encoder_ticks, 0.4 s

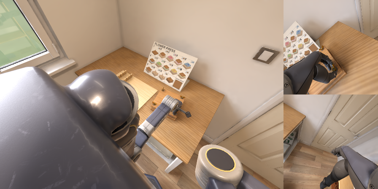R joints -46 68 81 127 -41 -98 -67, 421 -256 1135, 0 0 -100, 100 0 0, 96, tips 15 -12 123, 21 106 124, 4 106 125, -13 107 122, -28 104 102. L joints 8 7 7 88 -2 -58 3, 495 310 886, 0 0 -100, -95 -31 0, 13, tips 20 -33 124, 22 -65 126, 6 -58 124, -10 -40 60, -21 -40 54. Torso joints 731. Base. Head 58 50. Camera 74 67 1587, 34 54 -77, 85 -53 0
1520,2819,2967,3488,1585,934,1287,96,15,-12,123,21,106,124,4,106,125,-13,107,122,-28,104,102,2139,2122,2133,3051,2020,1392,2079,13,20,-33,124,22,-65,126,6,-58,124,-10,-40,60,-21,-40,54,731,0,0,2048,2706,2617

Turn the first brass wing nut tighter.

1521,2819,2967,3487,1586,934,1287,96,15,-12,123,21,106,124,4,106,125,-13,107,122,-28,104,102,2160,2132,2138,3041,2096,1389,1949,0,16,-41,122,23,-59,125,6,-57,124,-10,-41,57,-21,-41,52,731,0,0,2048,2706,2617
